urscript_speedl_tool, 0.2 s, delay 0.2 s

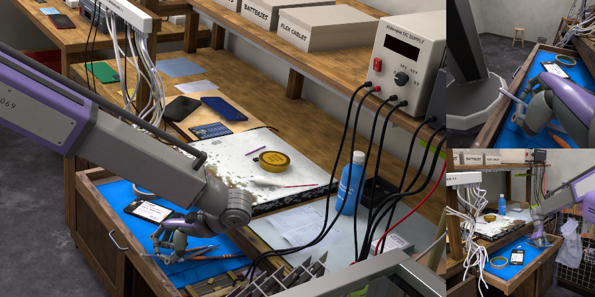R -52 919 1132, -40 86 -32, -57 4 82, 0, tips 18 35 104, 20 57 104, 7 33 70, -8 29 65, -17 31 57. Camera 934, 5 48 88, 99 -10 0

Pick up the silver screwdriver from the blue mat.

speedl(in_tool([0.008, -0.001, -0.005, -0.01, -0.08, -0.01]), a=5)
rq_move(242)
set_thumb([0.000, 0.018, -0.001])
set_index([-0.003, -0.012, -0.001])
set_middle([-0.005, 0.009, 0.025])
set_ring([-0.005, 0.009, 0.023])
set_little([0.000, 0.004, 0.018])
